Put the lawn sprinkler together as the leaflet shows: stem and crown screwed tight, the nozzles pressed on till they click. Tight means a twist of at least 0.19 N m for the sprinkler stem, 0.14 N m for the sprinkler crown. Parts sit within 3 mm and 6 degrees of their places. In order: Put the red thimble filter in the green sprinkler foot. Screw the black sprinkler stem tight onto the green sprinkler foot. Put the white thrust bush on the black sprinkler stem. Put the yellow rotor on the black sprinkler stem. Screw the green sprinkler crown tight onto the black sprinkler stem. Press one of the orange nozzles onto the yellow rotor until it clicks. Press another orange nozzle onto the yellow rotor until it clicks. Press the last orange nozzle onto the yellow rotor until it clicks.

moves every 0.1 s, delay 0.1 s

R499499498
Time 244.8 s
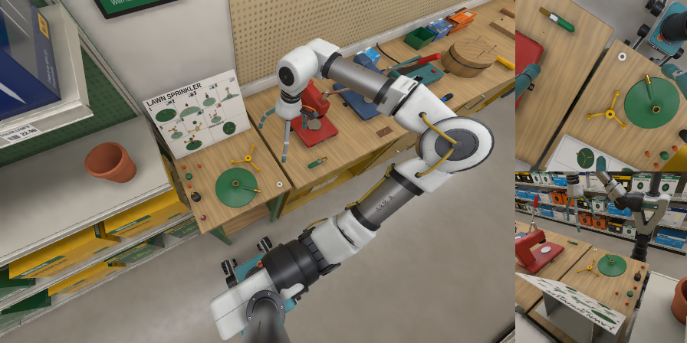C565 R523660359500600500412500452175t500404700i583548700m417548700e592586302

R500499498
R502499498
R505499498500499501500
R510499498500498502500
R514501497499497503500
R519502496499496504500
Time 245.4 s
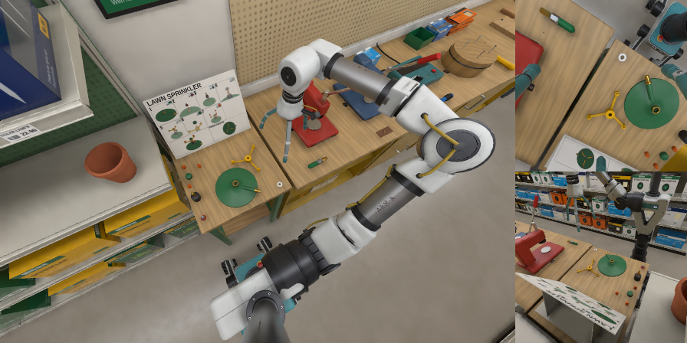C565 R524660359499600500412499452175t500404700i583548700m417548700e594587302

R522504495499494505500e529522494
R524506494499493506500e533527493
R525509493498491508500e535532493
R525513491498489509500
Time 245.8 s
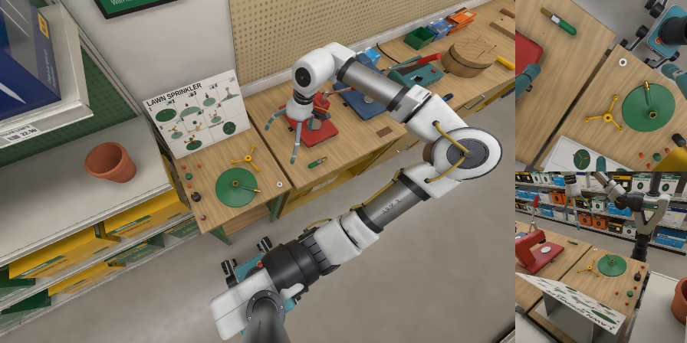C565 R530662358494600499415494447175t500404700i583548700m417548700e602593300

R523517490498487510500
R520520488498485510500
R515523486498482511500
R509527485498479512500
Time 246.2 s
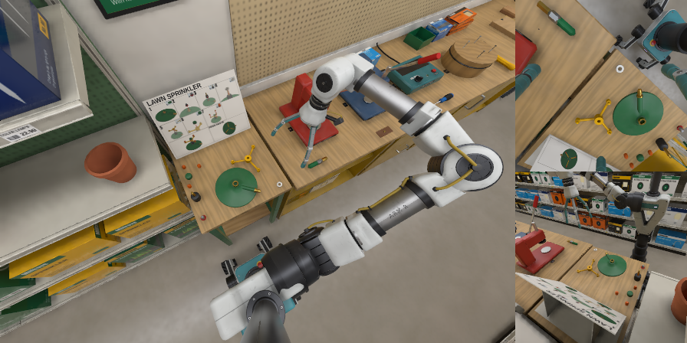C565 R537666356484599495424484437175t500404700i583548700m417548700e613606298

R501529484499476513500
R492531483500473514500
R483531482501469514500e512573520
R474530481502466515500e504575526
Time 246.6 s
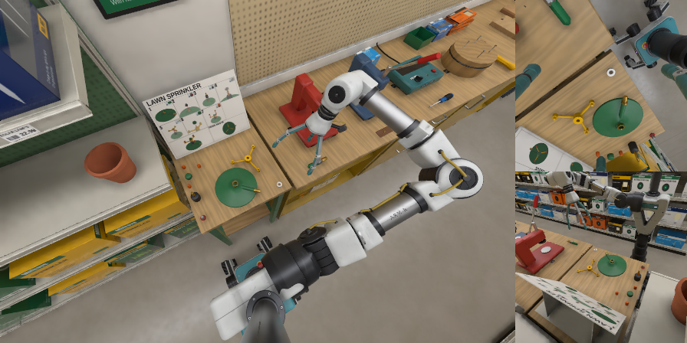C565 R538675351472595489444474421175t500404700i583548700m417548700e622625300

R465528481504463515500e495574533
R459525482506462514500
R455521485508462514500e479556537
R452518486509462513500e476544535
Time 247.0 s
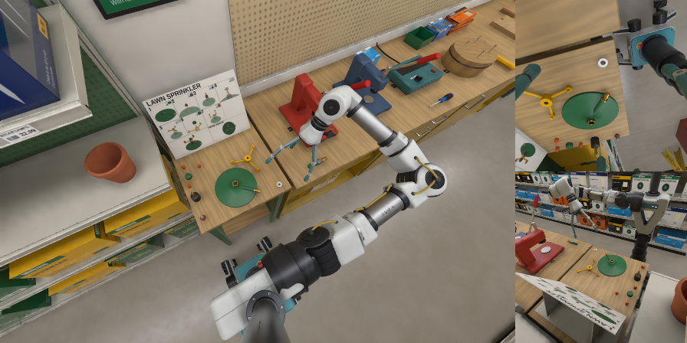C565 R528684345463591480481471406175t500404700i583548700m417548700e622649309

R450514487510461512500e470534537
R448511485511460511500e466525538
R447508484513459510500e463517538
R447505482514459509500e460510538
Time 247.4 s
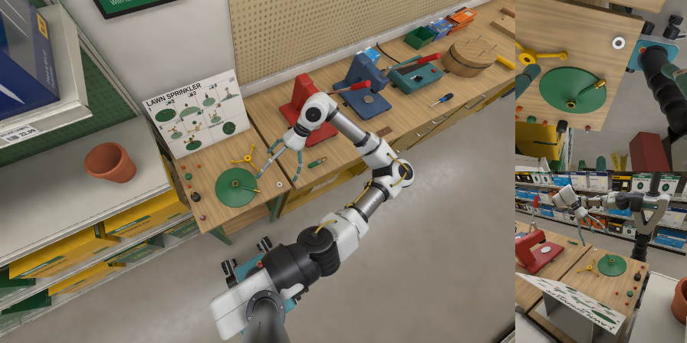C565 R514690340461588472525481405175t500404700i583548700m417548700e612663322

R448503480515459507500e457503538
R450501480516459506500e456496536
R453499479516459504500e455489534
R457498479516460503500e454483531
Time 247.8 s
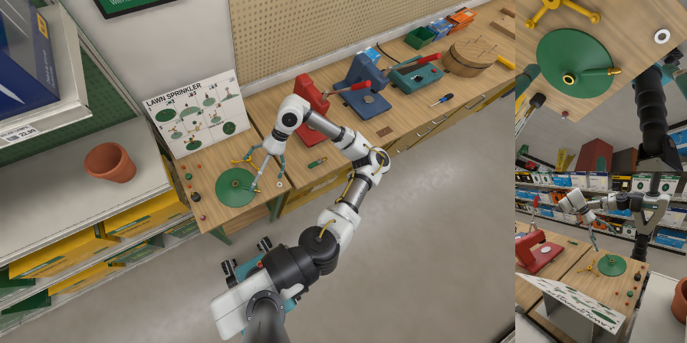C565 R498692335467589470565498424175t500404700i583548700m417548700e599665335

R461498479516461501500e455478528
R465498481517463500500e457474524
R470498483517465498500e460470520
R474497484516468497500e463468516
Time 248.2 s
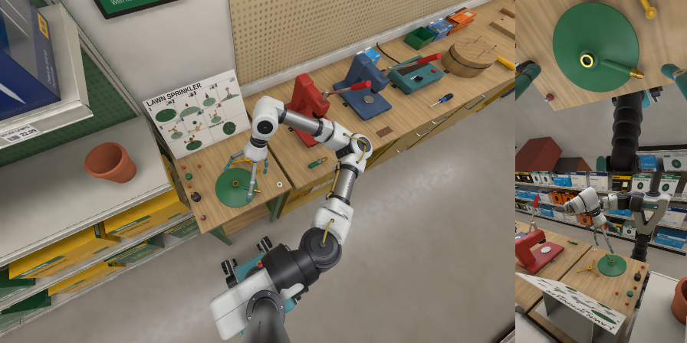C565 R486692330478594473590510458175t500404700i583548700m417548700e583659345

R478497486515470496500e465468513
R482497488514473496500e469468509
R485498491513475495500e472471507
R488498493512478495500e475471504
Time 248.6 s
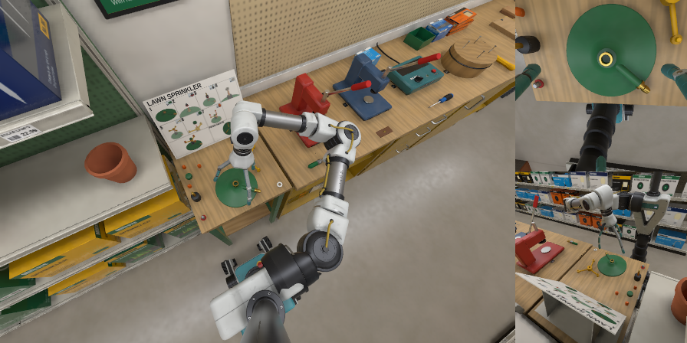C565 R480692326489598484599510493175t500404700i583548700m417548700e571649350

R490498494511481495500e479476503
R492498495509484496500e482479501
R494498496508487496500e486481500
R496498497506490497500e491485500
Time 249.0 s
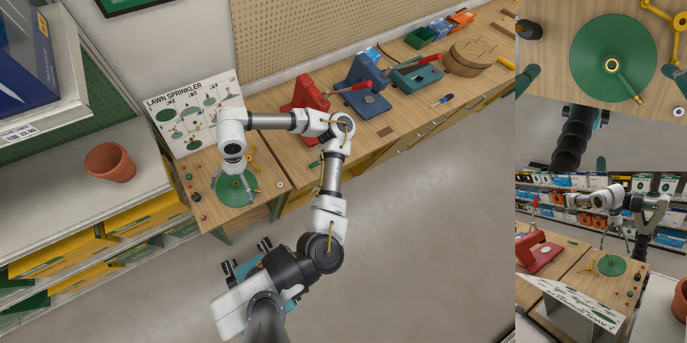C565 R478691325497600494599504516175t500404700i583548700m417548700e563639351

R497499498505493498500e496489499
hold
R499499499
hold
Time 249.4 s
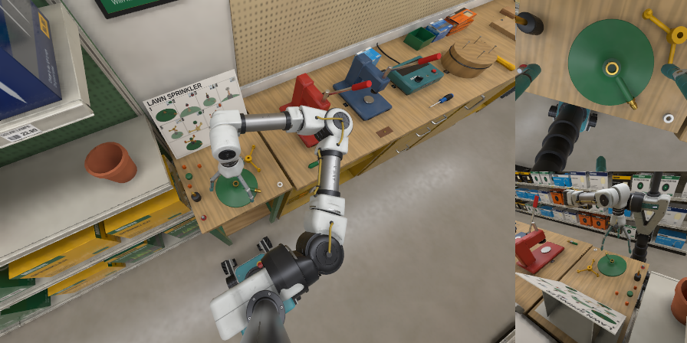C565 R477691326500600500597500525175t500404700i583548700m417548700e560636352

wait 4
R499498498
R499498497
hold
hold
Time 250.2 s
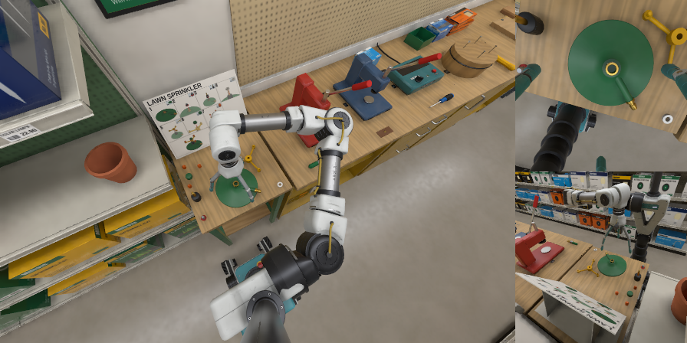C565 R477691325500600500597500525175t500404700i583548700m417548700e559635351

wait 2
R498491497500494499500t500505500i496498500m504498500
R494484494500488499500t500510500i491495500m509495500
R484486487500483500500t500512500i490494500m510494500
R474493480500482500500t500511500i491495500m509495500
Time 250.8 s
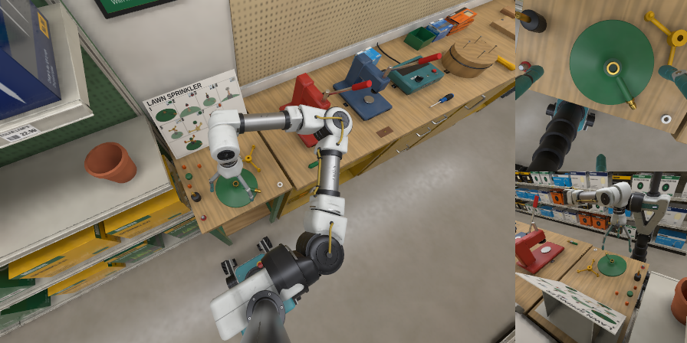C565 R476689325500600500596500530167t500410700i578545700m422545700e558634351

R467503475500481500500t500511500i491495500m509495500
R464508473500481500500t500511500i491495500m509495500
R463513472500481500500t500511500i491494500m509495500
R464515473500481500500t500511500i491494500m509494500
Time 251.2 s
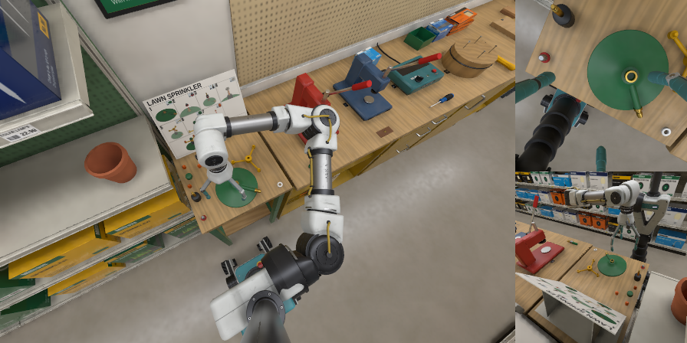C565 R468689318500600500588500548137t500426700i565538700m435538700e547633353

R464518473500481500500t500511500i490495500m509494500e459507500
R465520473500480500500t500511500i490495500m510494500e459507498
R466522474500480501500t500511500i490495500m510495500
R467524474500481501500t500511500i490494500m510495500
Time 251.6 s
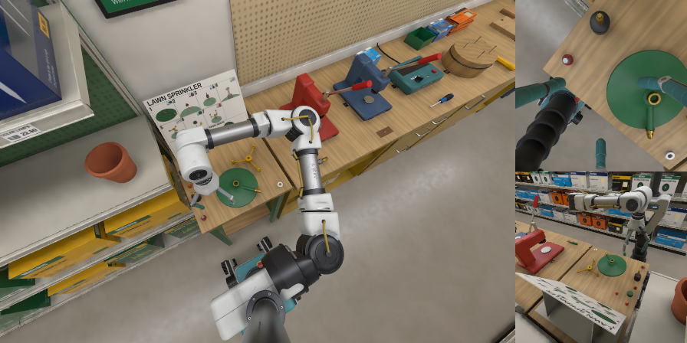C565 R457694311501600500576499565107t500441700i552530700m447530700e532635353

R468526475500481501500t500512500i490494500m510494500
R470529477500481500500t500512500i490494500m510494500
R473533479500481500500t500512500i490494500m510494500
R477535482500481500500t500512500i490494500m511494500
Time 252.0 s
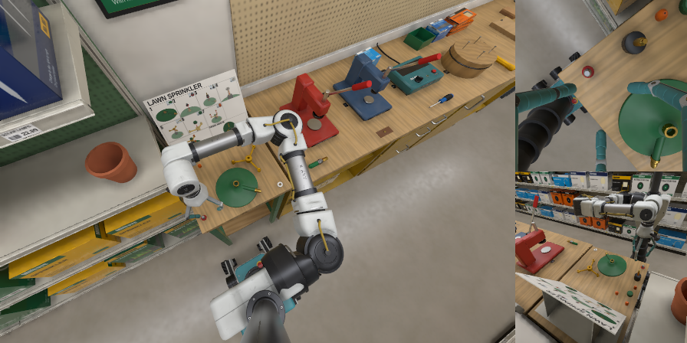C565 R447702304501600500561500579076t500458700i539523700m461523700e520639352

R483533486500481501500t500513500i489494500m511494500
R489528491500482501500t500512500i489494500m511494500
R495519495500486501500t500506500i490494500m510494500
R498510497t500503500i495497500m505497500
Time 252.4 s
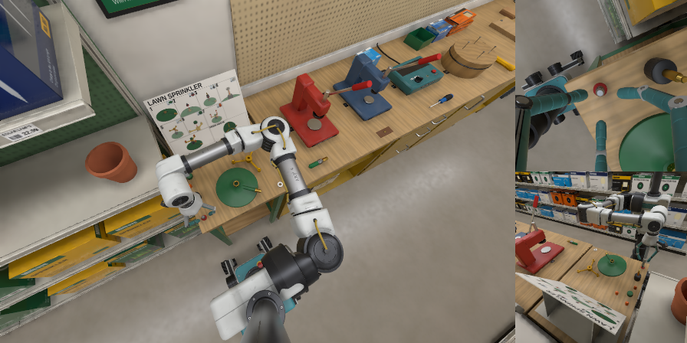C565 R441713299501600500543500590043t500475700i525515700m475515700e513645350

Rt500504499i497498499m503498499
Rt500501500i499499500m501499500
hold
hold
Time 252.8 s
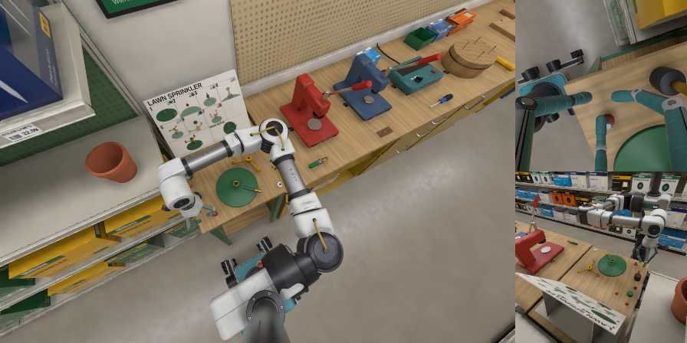C565 R440716299500600500537500593031t500479699i519511699m481511699e512647351

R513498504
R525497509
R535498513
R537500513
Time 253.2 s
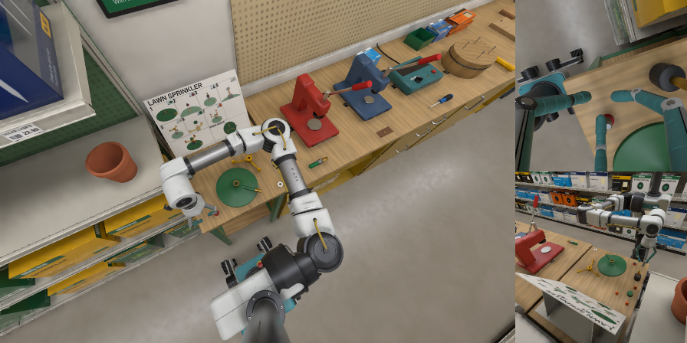C565 R443716300500600500537500593031t500478700i519511700m481511700e516647352

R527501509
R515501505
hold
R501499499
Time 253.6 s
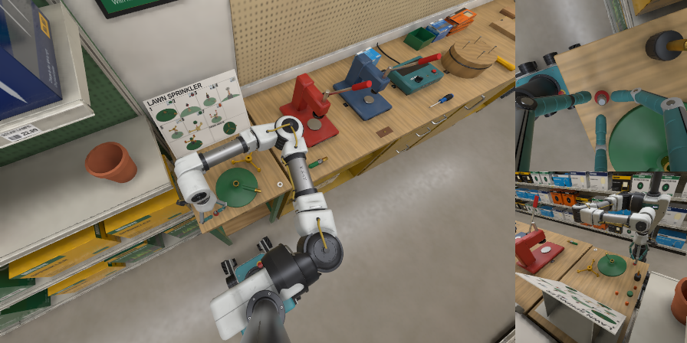C565 R452716304500600500537500593031t500478700i519511700m481511700e525648354

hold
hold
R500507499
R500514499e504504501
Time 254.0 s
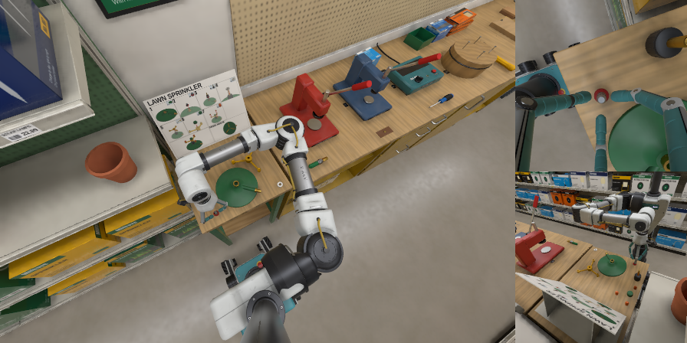C565 R453716304500600500537500593031t500478700i519511700m481511700e525648354

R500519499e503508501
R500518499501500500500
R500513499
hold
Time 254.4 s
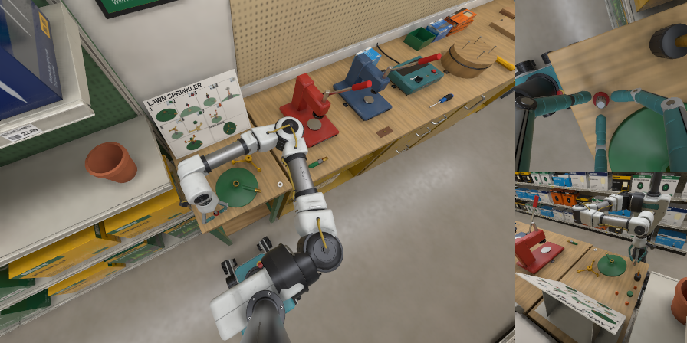C565 R453721304500600500537500593031t500478700i519511700m481511700e525649354

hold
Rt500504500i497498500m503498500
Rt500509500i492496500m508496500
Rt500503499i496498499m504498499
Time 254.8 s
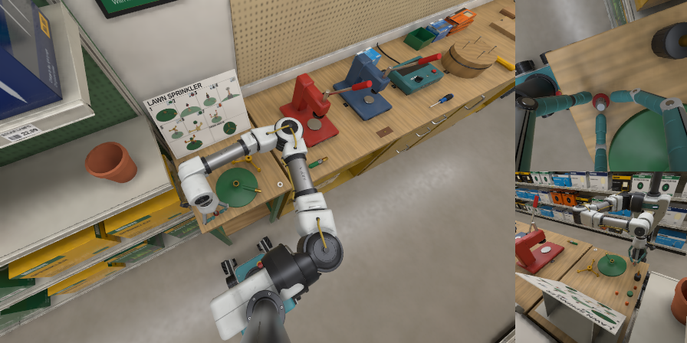C565 R453722304500600500537499593027t500481700i517510700m483510700e525650354

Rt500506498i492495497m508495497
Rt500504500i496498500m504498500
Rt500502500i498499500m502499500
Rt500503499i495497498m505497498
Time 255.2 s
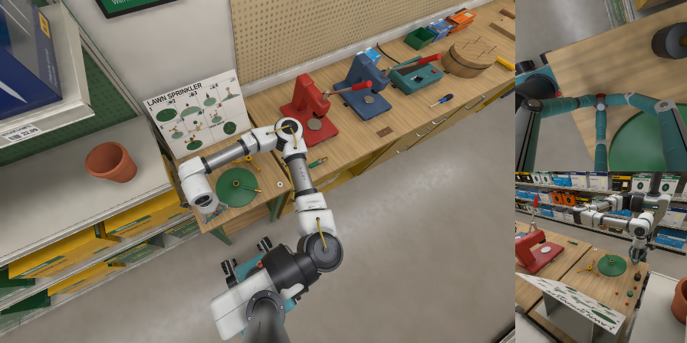C565 R453722304500600500537500593013t500487699i511506699m489506699e525650354

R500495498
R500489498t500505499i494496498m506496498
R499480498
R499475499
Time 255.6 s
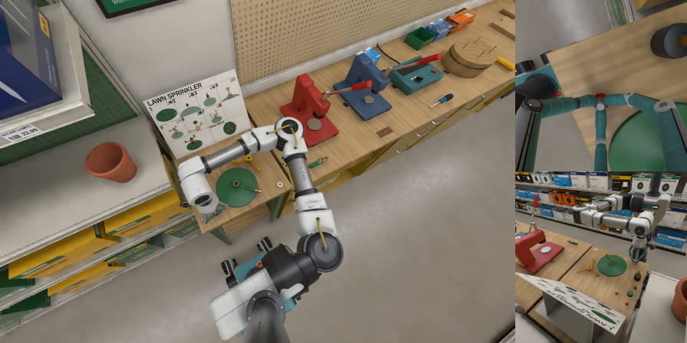C565 R453721304500600500537499593011t500487699i510506698m490506698e525649354

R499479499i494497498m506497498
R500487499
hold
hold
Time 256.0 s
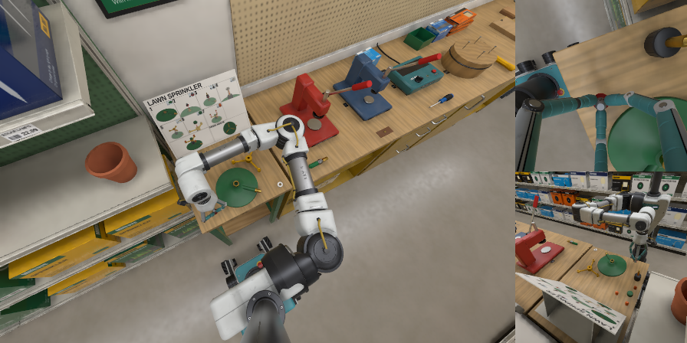C565 R453715304500600501537499593011t500487699i510506699m490506699e525646354

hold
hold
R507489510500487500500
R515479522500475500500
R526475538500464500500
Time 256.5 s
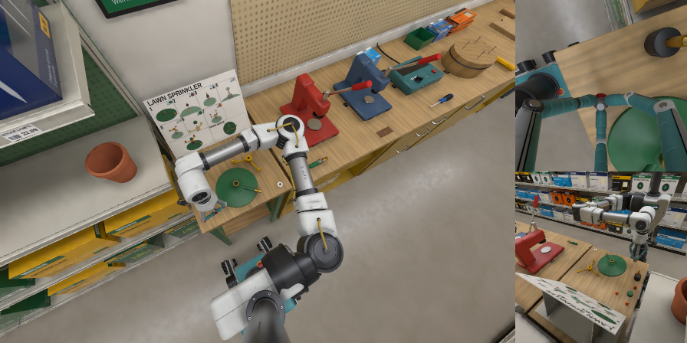C565 R453714304500600500534500594011t500487699i510506699m490506699e526646354

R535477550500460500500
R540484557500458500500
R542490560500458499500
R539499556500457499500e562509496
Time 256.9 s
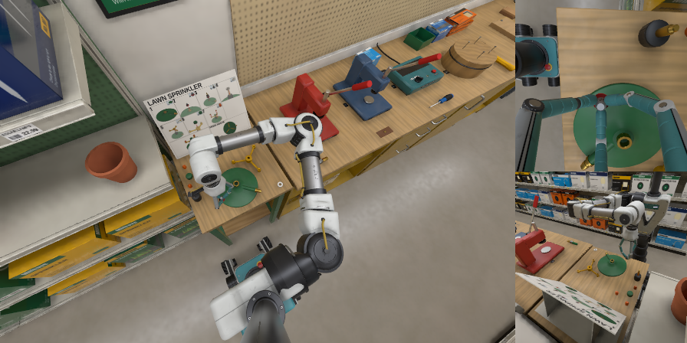C565 R463708318500600500496500600011t500487699i510506699m490506699e543646355

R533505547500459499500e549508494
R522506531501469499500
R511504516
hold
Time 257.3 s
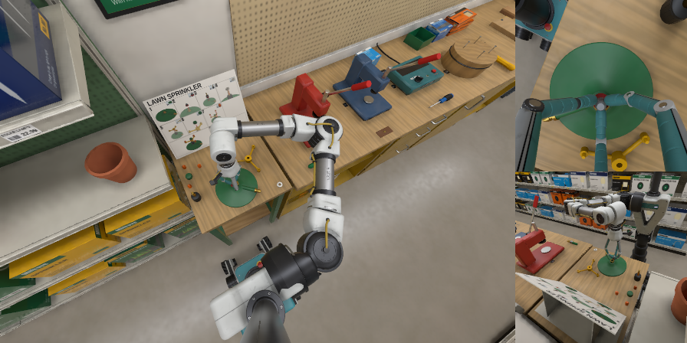C565 R473709334500600499455500589011t500487699i510506699m490506699e558649354

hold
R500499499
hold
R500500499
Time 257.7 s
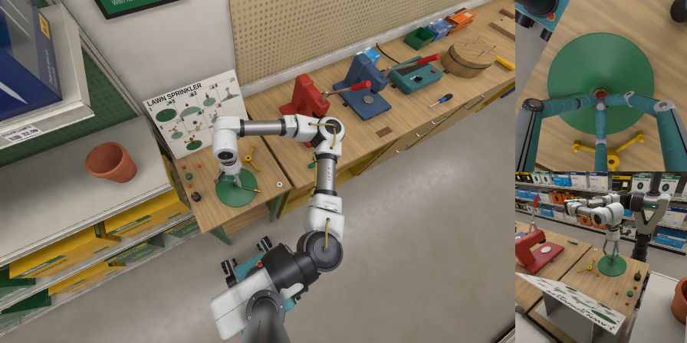C565 R474709336500600501448500586011t500487699i510506699m490506699e559649354

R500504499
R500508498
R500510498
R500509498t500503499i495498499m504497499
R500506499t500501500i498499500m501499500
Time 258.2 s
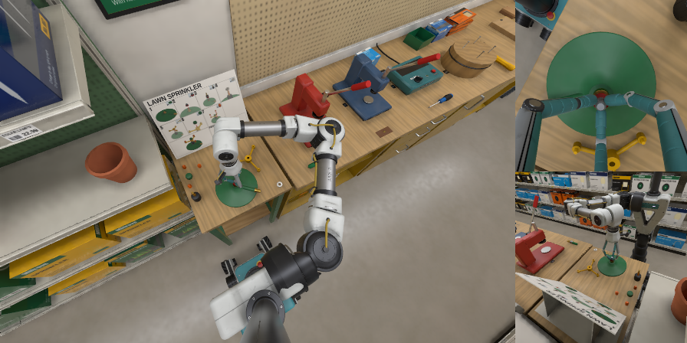C565 R474711336501600501448500586011t500487699i510506699m490506699e559650354

Rt500499500i501500500m499500500
Rt500499500m499501500
Rt500498500i502501500m498501500
Rt500497500i502501500m498501500
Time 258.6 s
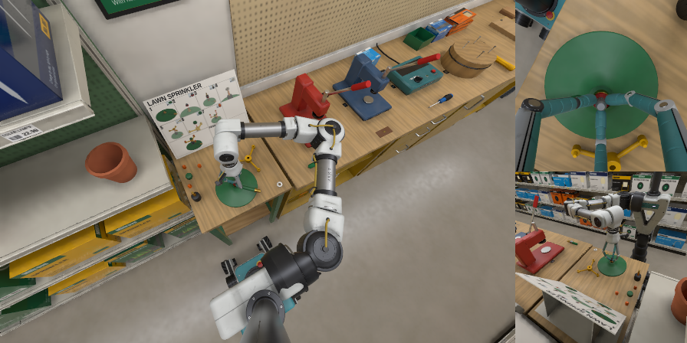C565 R474713336500600501449500586014t500486699i512507699m489506699e560651354

Rt500495500i504503500m496503500
R499499498t500495500i504502500m496503500
Ri503502500
Ri502501500m498501500
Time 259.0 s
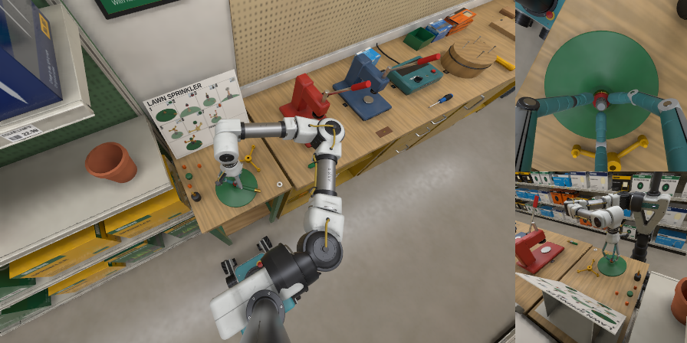C565 R474713336500600501449500586024t500481699i516509699m485509699e560651354

hold
hold
R492484497500494500500t500497500i503502500m497502500
R483471494499488500500
R464464488500483500500t500494500i505503500m495503500
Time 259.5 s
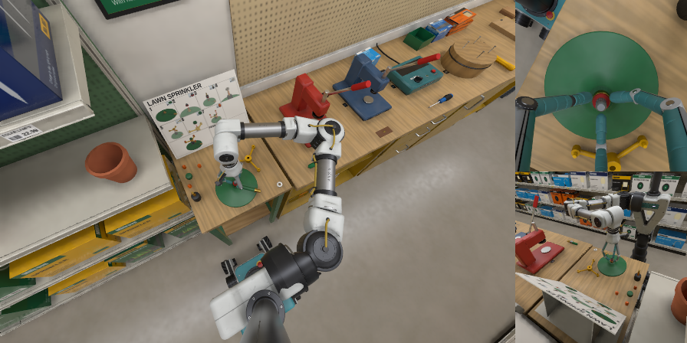C565 R474713336500600500448500585030t500479699i518511699m482511699e559651354

R448468482500481500500t500497500i503501500m497501500
R435476478500480500500t500494500i506503500m494503500
R429483476500480500500t500497500i503502500m497501500e427487498
R427489475500480500500t500494500i505503500m495503500
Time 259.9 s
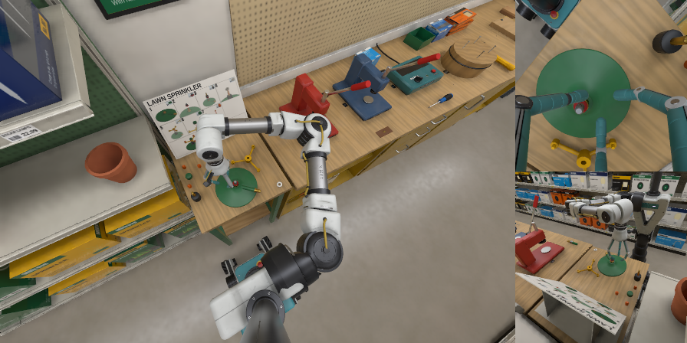C565 R460703332500600500433500574042t500473699i524513699m476514699e544646355

R427495476500480501500
R434502478500480501500
R444508481500481501500
R462508486500486501500
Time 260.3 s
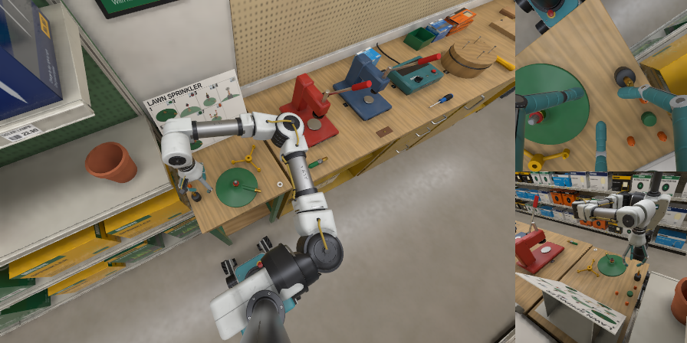C565 R439700325501600500418501558053t500467699i528516699m472516699e521643353

hold
hold
R498500498
hold
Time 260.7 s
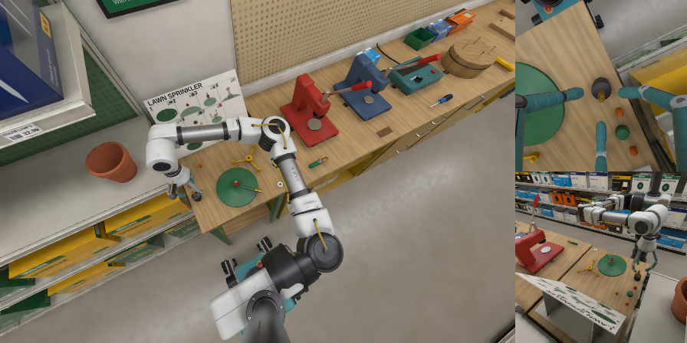C565 R430703323500600499412501547053t500467699i529516699m472516699e513644351

hold
R500511498
R500523498
R500538498
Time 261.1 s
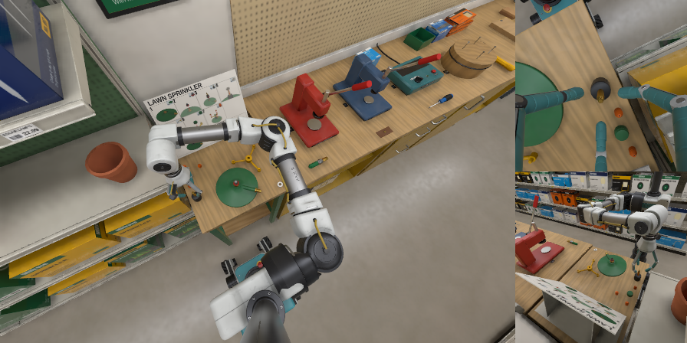C565 R430704323500600500412500547053t500467699i529516699m472516699e513644351

R500545499
R500542499
R500534498
R500521498501500500500
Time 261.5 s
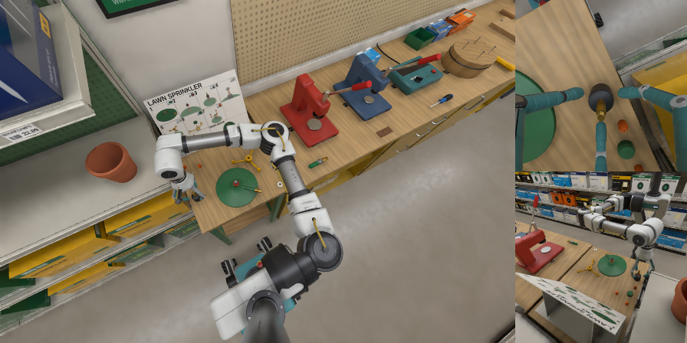C565 R430717322500600500412500547053t500467699i529516699m472516699e513651351

R499511498
hold
Rt500503500i498499500m502499500
Rt500508500i493496500m507496500
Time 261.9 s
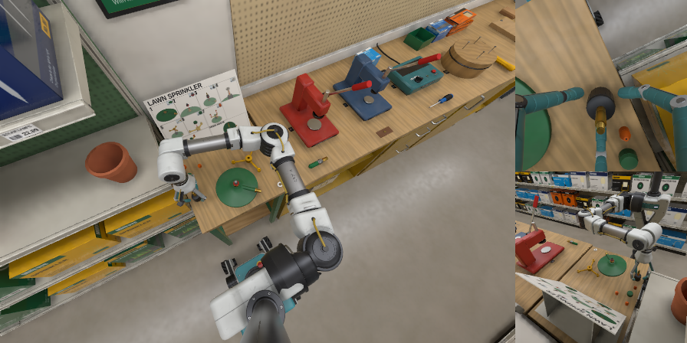C565 R430721322500600500412500547053t500467699i528516699m472516699e513654351

Rt500501500i499499500m501499500
Rt500506498i492496498m508496498
Rt500502500i498499500m502499500
Rt500503501i497498501m503498501
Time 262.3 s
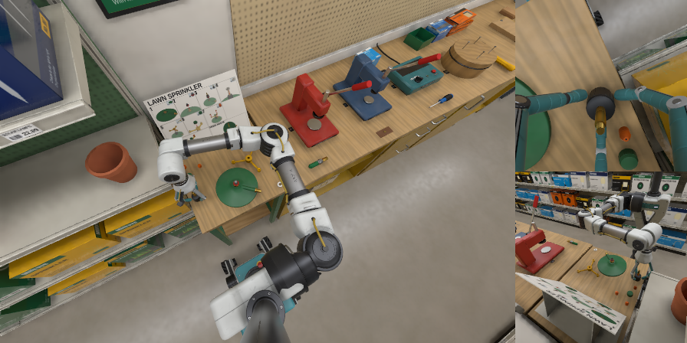C565 R430721322500600500412500547038t500474698i522513698m478513698e513654351

Rt500502501i498499501m502499501
Ri497498499m503498499
Rt500510497i488493496m512493496
Rt500516495i481489493m520489493
R500498499t500518494i478488492m522487492
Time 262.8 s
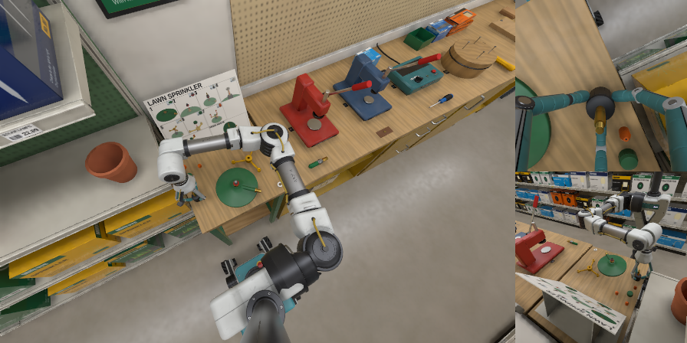C565 R430721322500600500412500547033t500476699i520511699m480511699e513654351

R500494499
R500489499t500516495i478487492
R500481498
R500475498
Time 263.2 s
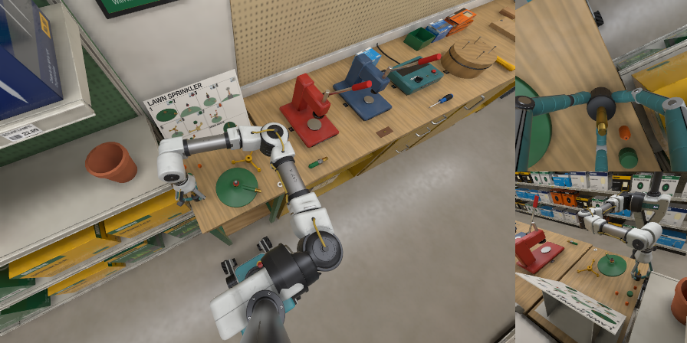C565 R430720322500600500412500547031t500478698i519511699m481512699e513653351

R499479498
R500486498
R500494499
hold
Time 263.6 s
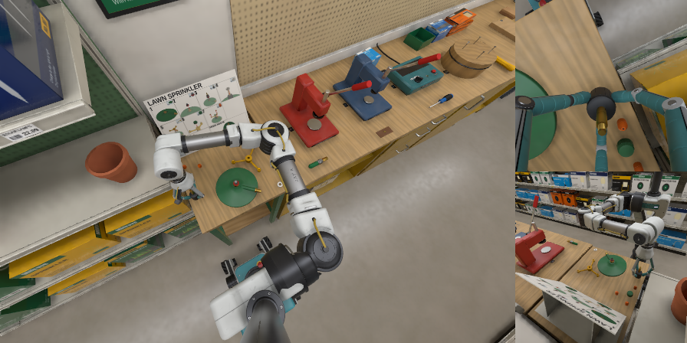C565 R430714322500600500412500547031t500478698i519511699m481512699e513650351

hold
hold
R509486502500498500500
R521474505500495500500
R538467510500493500500
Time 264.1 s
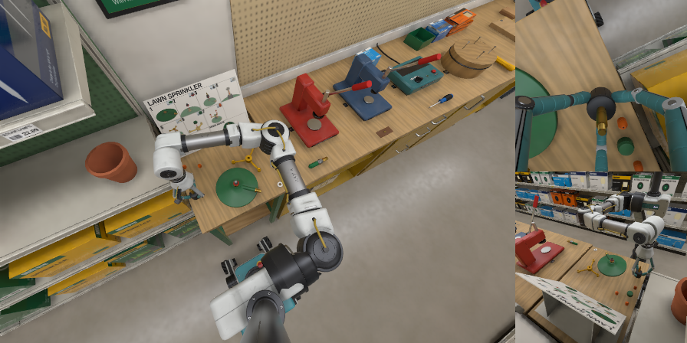C565 R430713323500600500412500547031t500478698i519511699m481512699e514650351

R553469514500492500500
R563475518500492500500
R568480520500491499500e570494508
R570486520500491499500
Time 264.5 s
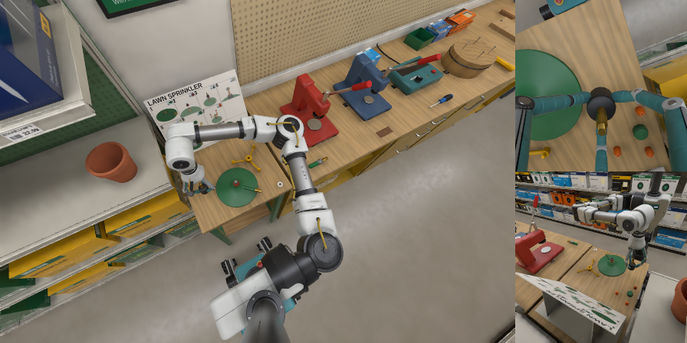C565 R444704327499600500408499540031t500478698i519511699m481512699e528646354

R569492520500491499500
R563499517500492499500
R553505514500492499500
R536506509t500515496i478488492m521486492
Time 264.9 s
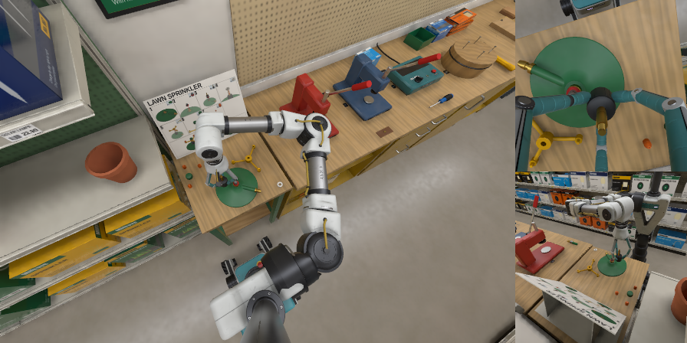C565 R465701333499600500405499531031t500478698i519511699m481512699e550646355

hold
hold
hold
hold
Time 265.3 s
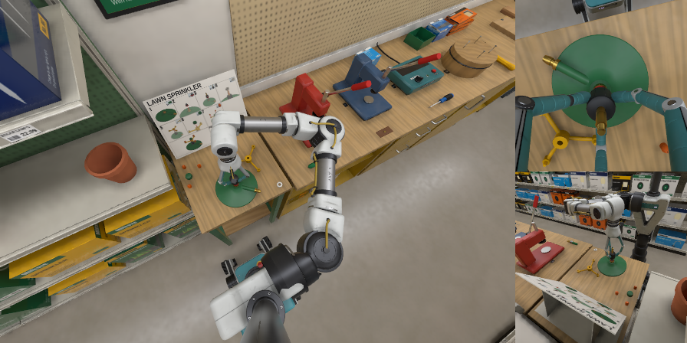C565 R474703336500600500404500526031t500478698i519511699m481511699e558648353

R500506498
R500512498
R500518498
R500519499
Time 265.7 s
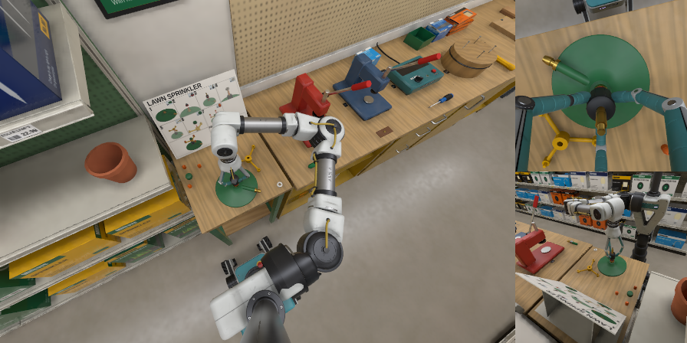C565 R474704336500600500404500526031t500478698i519511699m481511699e559649354

R500517499
R500514499500503500500
R500508498500522500500e504501499
R500504499500544500500m522488492
